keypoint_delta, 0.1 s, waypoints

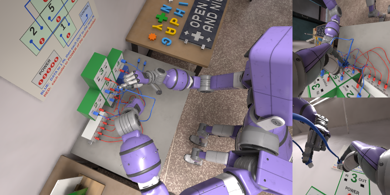R -114 710 318, -91 5 -41, -1 -99 -10, 0, tips 14 36 124, 16 58 126, 7 45 63, -10 43 56. L -88 750 226, -54 81 24, -70 -28 -66, 0, tips 11 -36 124, 21 -58 126, 6 -45 63, -10 -44 55. Base. Camera 1094, -1 93 36, 100 1 0

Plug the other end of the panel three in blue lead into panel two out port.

R488503503495487511495496515t504523491i504477491m500500501r500500500 L493491503506501516502498508t506478492i499523490m500500500r500500500 B500500500
